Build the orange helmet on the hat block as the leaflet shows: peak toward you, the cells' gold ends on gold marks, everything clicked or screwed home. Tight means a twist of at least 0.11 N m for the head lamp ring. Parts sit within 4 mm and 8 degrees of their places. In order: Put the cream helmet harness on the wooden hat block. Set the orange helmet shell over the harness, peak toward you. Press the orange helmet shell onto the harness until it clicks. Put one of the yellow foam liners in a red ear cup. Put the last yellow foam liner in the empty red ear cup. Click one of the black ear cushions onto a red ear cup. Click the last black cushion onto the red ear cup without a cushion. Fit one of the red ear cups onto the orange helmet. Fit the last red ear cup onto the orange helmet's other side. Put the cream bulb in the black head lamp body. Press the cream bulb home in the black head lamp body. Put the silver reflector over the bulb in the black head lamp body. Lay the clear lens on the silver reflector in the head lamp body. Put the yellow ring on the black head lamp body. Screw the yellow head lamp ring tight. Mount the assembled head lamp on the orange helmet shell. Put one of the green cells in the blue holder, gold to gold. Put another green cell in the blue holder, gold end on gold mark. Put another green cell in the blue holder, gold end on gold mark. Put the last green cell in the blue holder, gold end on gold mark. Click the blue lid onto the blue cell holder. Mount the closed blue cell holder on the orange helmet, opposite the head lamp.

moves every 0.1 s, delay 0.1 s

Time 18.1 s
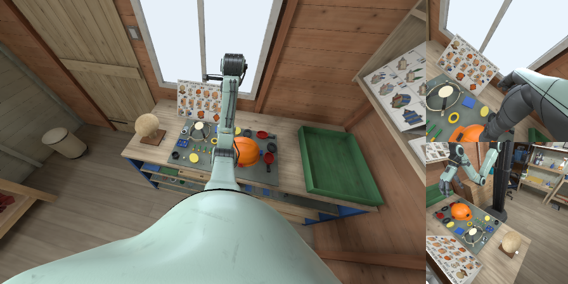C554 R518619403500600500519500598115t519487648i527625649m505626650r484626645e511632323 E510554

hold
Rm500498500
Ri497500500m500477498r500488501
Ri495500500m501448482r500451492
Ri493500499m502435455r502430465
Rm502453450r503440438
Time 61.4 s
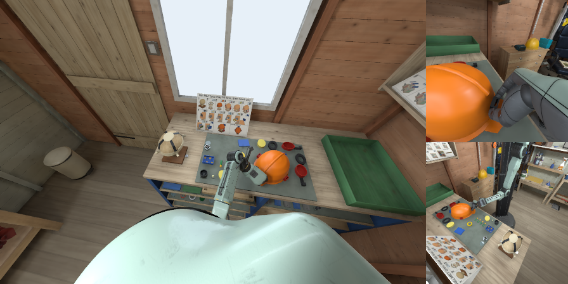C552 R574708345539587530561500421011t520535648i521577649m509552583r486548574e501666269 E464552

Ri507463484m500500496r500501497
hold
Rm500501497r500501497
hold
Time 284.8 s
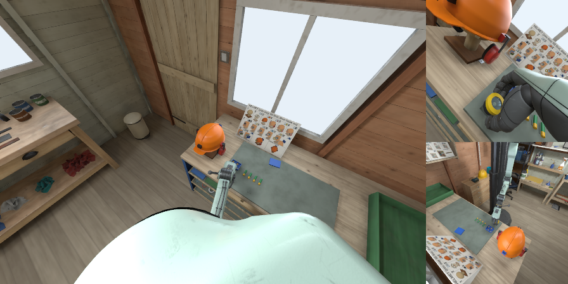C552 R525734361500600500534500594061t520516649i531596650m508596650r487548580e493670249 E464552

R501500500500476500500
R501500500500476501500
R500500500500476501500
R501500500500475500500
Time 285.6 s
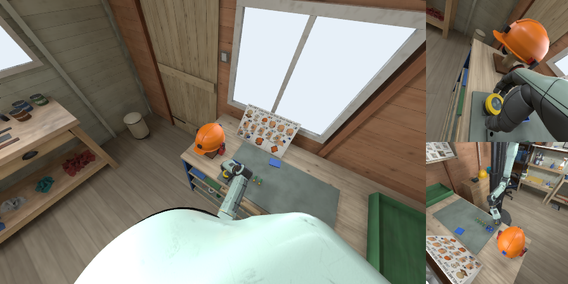C552 R525734361500600501455499589061t520516649i531596650m508596650r487548580e502668261 E464552

R501500501499461500500
R501500500499462500500t500503500i500497500m500497500
R500499500499467500500t500507500i500494500m500493500
R500499500499478500500t500510500i500491500m500490500
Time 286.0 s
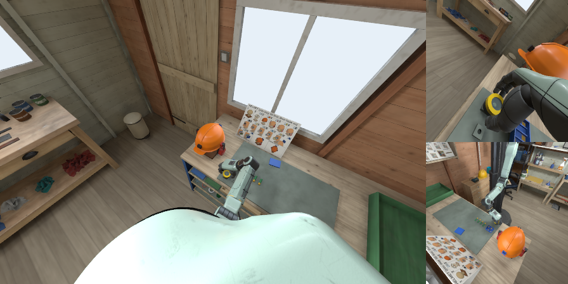C552 R525734361500600501414500551060t520517649i531595650m508595650r487548580e511662277 E464552

R499500500499495500500t500504500i500495500m500495500
R499500499499513500500t500499500i499500500m500499500
R500500499499529500500t500505499i499499500m500498499r500500499
R500501499500539500500t501511498i499497499m500495498r500500496
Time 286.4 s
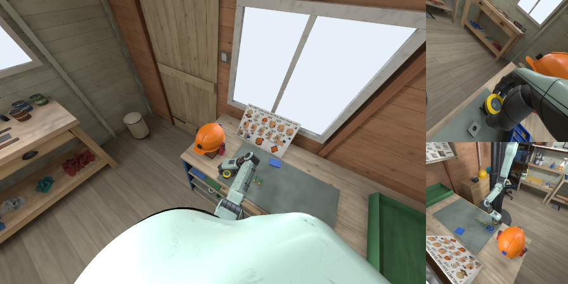C552 R525733361500600500409500542050t520521649i531590650m508590650r487548580e513660280 E464552

R500501499500540500500t501513498i500494499m500493498
R499500499500538500500r500500496
R499500500501536499500i499493499m500492498r500500497
R500500500501533499500r500500497
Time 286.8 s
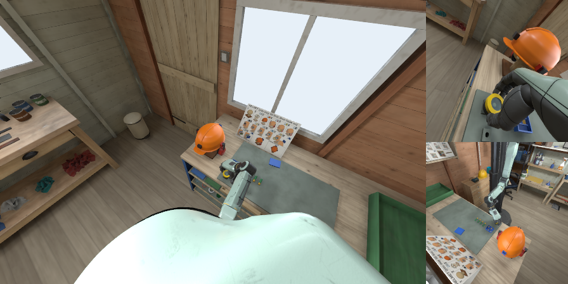C552 R525734362499600499447500585048t520523648i531590650m508590650r487548576e504667265 E464552

R500500499501529499500t501512498r500501497
R500500499500526500500r500501497
R500500500500526500500
R500500501500526499500r500501497
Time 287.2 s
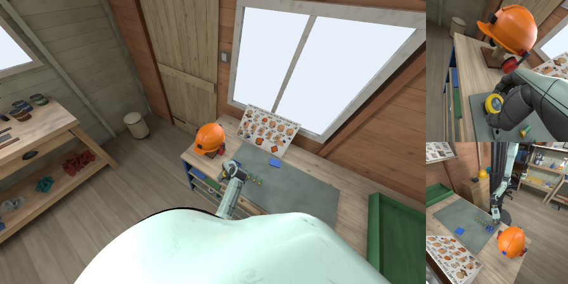C552 R525734361499600499490500600048t520523648i531589650m508590650r487549572e497669254 E464552

R500500500500524499500
R500500500501523499500
R500500500501524499500r500501498
R500500500500524500500
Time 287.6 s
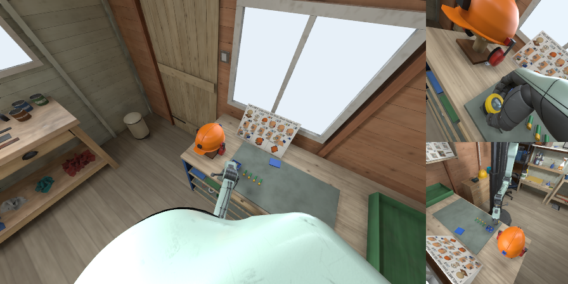C552 R525734362499600500529500596048t520523648i531589650m508590650r487550569e494670250 E464552

R499500500500524500500
R499500500500525500500
R500500500499525500500
R500500500499525500500
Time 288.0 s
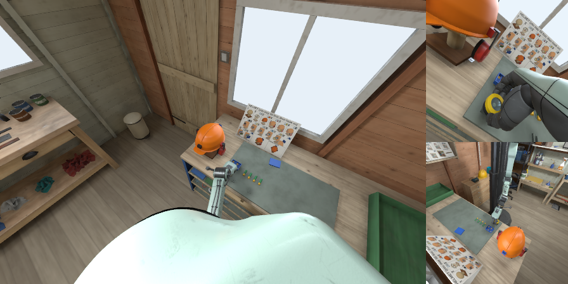C552 R525734361499600501562500578048t520523648i531589650m508590650r486551567e493670250 E464552

R500500500500526500500
R500501500500529500500
R499501500499532500500
R499500501499533500500
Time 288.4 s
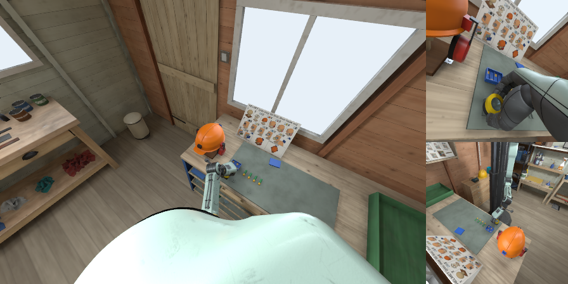C552 R525734362499600501589500546048t520523648i531589650m508589650r486551567e493669258 E464552

R500500501499536500500
R501500501499539500500
R500500501499540500500
R500500501499541500500
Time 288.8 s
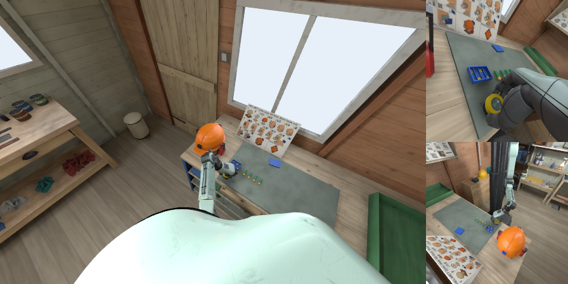C552 R525734362500600501600501492048t520522648i531589650m508589650r486551567e492665274 E464552

R500500500499542501500
R501500500499541501500
R501500501499539501500
R500500500499538501500
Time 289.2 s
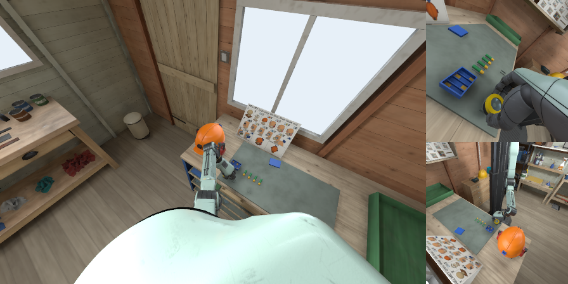C552 R525734362500600501576500435048t520522648i531589650m508589650r486551567e494656295 E464552

R500500500499535501500
R501500500499531502500
R500499500500520502500
R500499500500508501500
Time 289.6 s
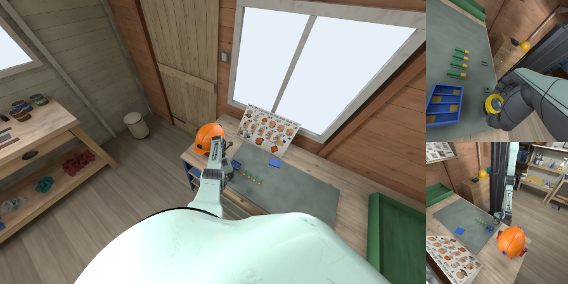C552 R525734362501600500532500405048t520522648i531588650m508589650r486551567e500642312 E464552

hold
hold
hold
Rt500510499i500496500m500495499
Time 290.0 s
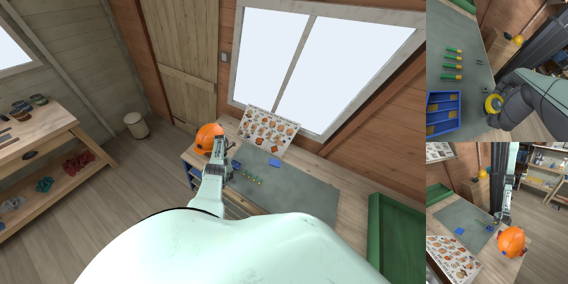C552 R525734362500600500525500403048t520522648i531589650m508589650r486551567e501640314 E464552

R500500500500501500500t500503500i500499500m500498500
Rt500499500i500501500m500501500
R500500500
R500500500500493500500t500499500i500501500m500501500
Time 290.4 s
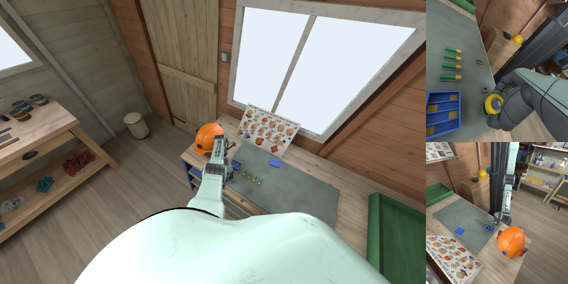C552 R525734362500600500524500403050t519521649i531590650m508590650r486551567e501640314 E464552

R500500501500483500500i500501500m500501500
R499500500500474500500t500497500i500503500m500503500
R498500500500468500500t500496500i500505500m500505500r500499504
R498501499500465500500r500498507
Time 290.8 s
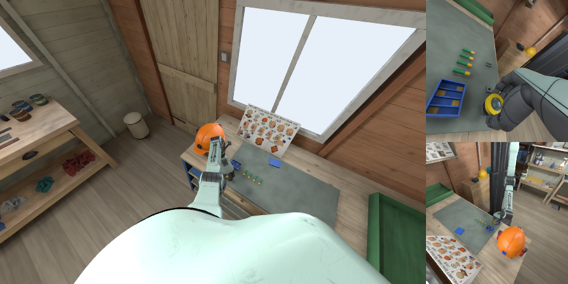C552 R525734362499600500552500415054t519519649i531592650m508593650r486551567e498646308 E464552

R499501499501462500500r500498509
R500501499501459500500r500499507
R500500499501458499500r500499505
R500500499501458499500
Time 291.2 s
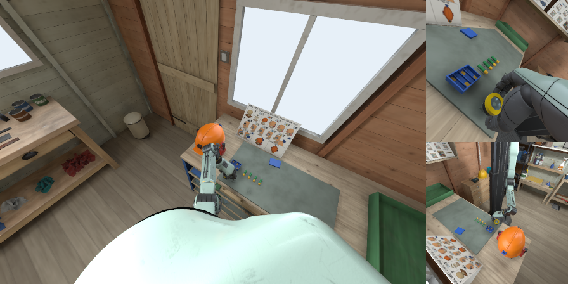C552 R524734362499600499591501459060t519516649i531595650m508596650r487549577e493659289 E464552

R499500499501458500500r500500502
R499500499501460500500
R500501500501462500500
R501501500502464500500
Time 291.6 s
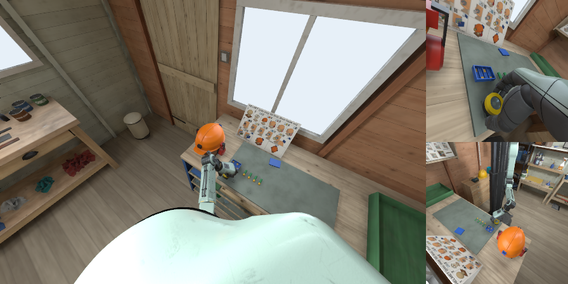C552 R524734361499600499598501520061t519516649i531595650m508596650r487548579e492667269 E464552

R501500500502467500500
R500500499501471500500
R500500500501473500500
R500500500501473501500
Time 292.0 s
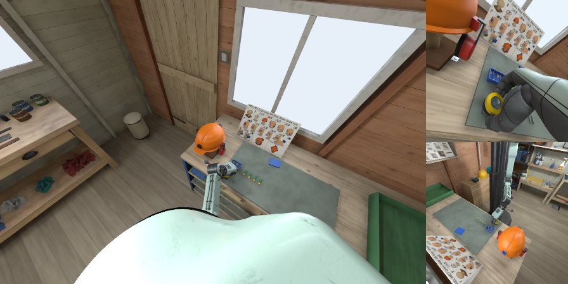C552 R524734361500600499577501564061t519516649i531595650m508596650r487549580e493669255 E464552

R501500500501474501500
R501500500501476500500
R500500500501477500500
R500500500501477501500
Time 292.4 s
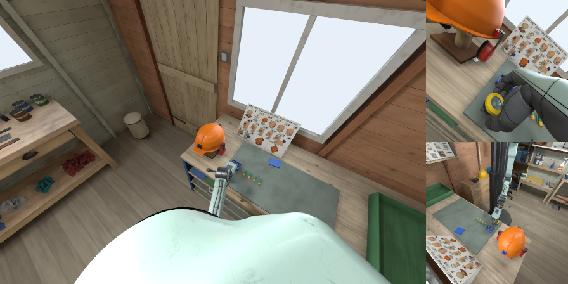C552 R525734361500600499546501589061t519516649i531595650m508596650r487549580e493670250 E464552

R501500500501476501500
R501500500501476500500
R501500500500476500500
R501500500500476500500
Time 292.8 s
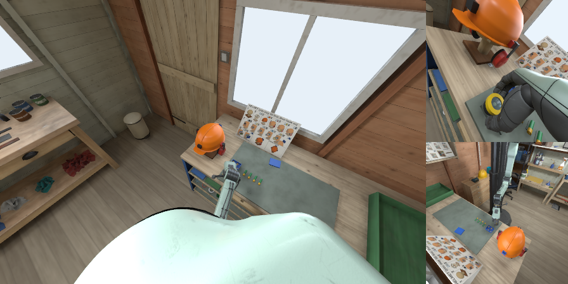C552 R525734361500600500511500599061t519516649i531595650m508596650r487549580e494670250 E464552

R501500500500476501500
R501500500500475501500
R500500500500472500500
R500500500499470500500
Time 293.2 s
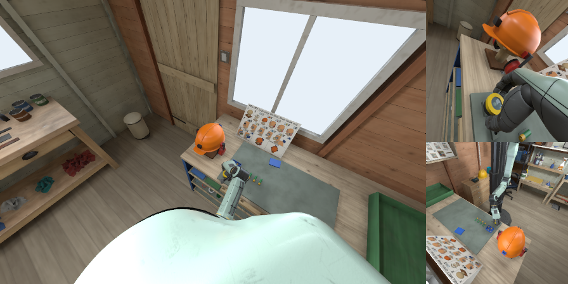C552 R525734361500600501472499596061t519516649i531595650m508596650r487549580e498669256 E464552

R501500500499468500500
R501500501499465500500
R501500501499462500500
R501500501499462501500t500503500i500498500m500497500
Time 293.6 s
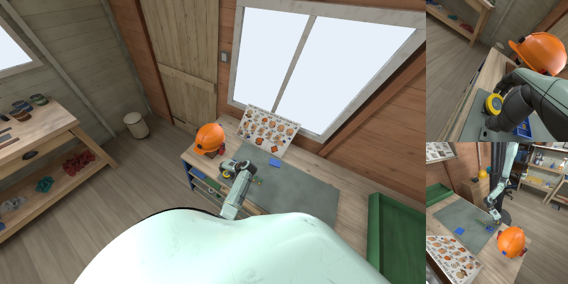C552 R525734361501600500428500569061t519516649i531595650m508596650r487549580e506666268 E464552

R501500500499466501500t500506500i500494500m500494500
R500499500499476500500t500509500i500491500m500491500
R499499500499493500500t500504500i500495500m500495500
R499500499499511500500t500499500i500499500m500499500
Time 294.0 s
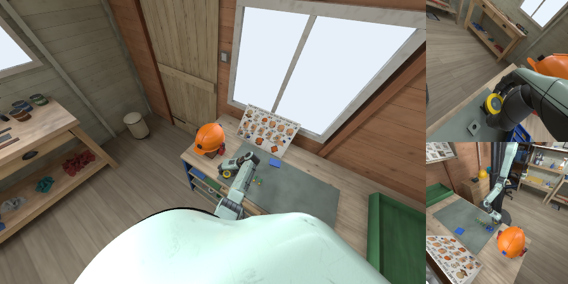C552 R525734362500600501406500533050t519521649i531590650m508590650r487549580e514659282 E464552

R499500499499528500500t500504499i499499499m500498499r500500499
R500500499500539500500t501510498i499496499m500496498r500500496
R500500499500540500500t501513498i499494499m500494498
R500500499500537499500r500500496
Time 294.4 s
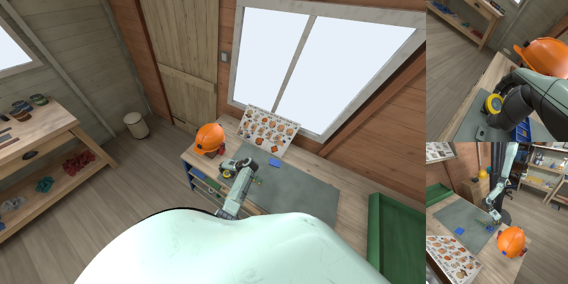C552 R525734362499600499429500571048t519523648i531590650m508590650r487549577e509664273 E464552

R499500500500535499500i500493500m500492499r500500497
R499500500501533500500r500500497
R500500499501530499500r500501497
R500500499501527499500t501512499i499494499r500501497
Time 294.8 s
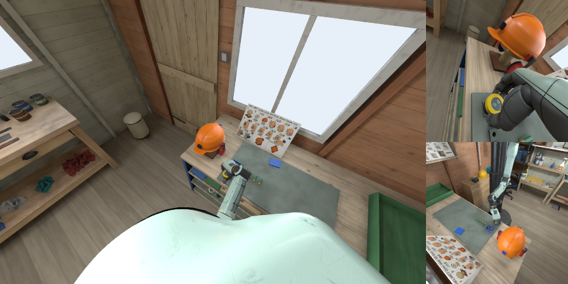C552 R525734361499600499474500597048t519523648i531589650m508590650r487549573e500668259 E464552

R500500500501525499500
R500500500500525499500r500501497
R500500500500525500500
R500500500500524500500
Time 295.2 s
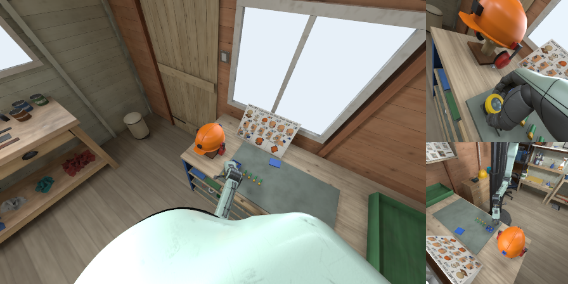C552 R525734362499600500513500599048t519523649i531589650m508589650r487550570e495670252 E464552

R500500500500523499500r500501498
R500500500500524499500
R499500500500524500500
R499500500500524500500
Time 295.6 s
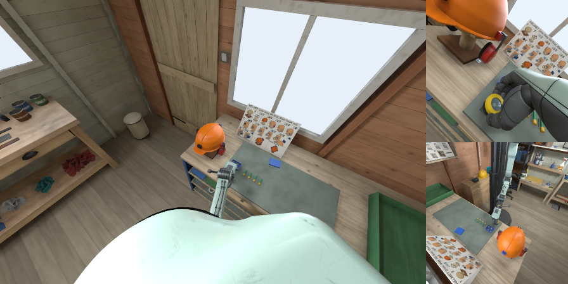C552 R525734362499600500548500588048t519523649i531589650m508589650r486551567e493670250 E464552

R500500500500525499500
R500500500500525500500
R500501500500525500500
R500501500499528500500
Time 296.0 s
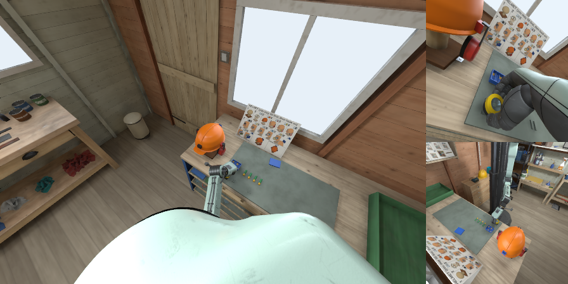C552 R525734361499600501575500567048t519522649i531588650m508589650r486551567e493669253 E464552

R500500500499532500500
R500500501499533500500
R500500501499535500500
R500500500499539500500
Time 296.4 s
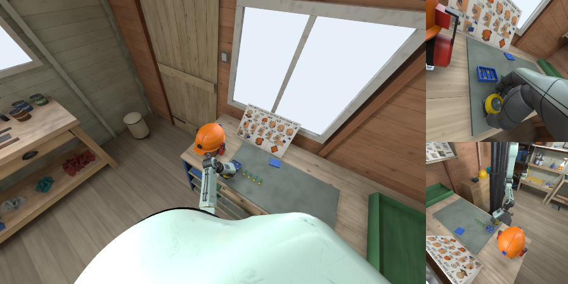C552 R525734362499600501598501519048t519522649i531588650m509589650r486551567e492668264 E464552

R500500500499539500500
R500500500499534500500t503513498m499494498
R500500500499527500500
R500500500499515500500t507512498
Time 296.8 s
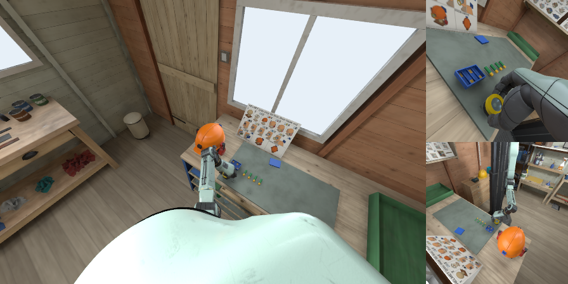C552 R525734362500600501594500465047t515523648i532588650m508589650r486551567e492662281 E464552

hold
Rt511513498i498495499
hold
hold
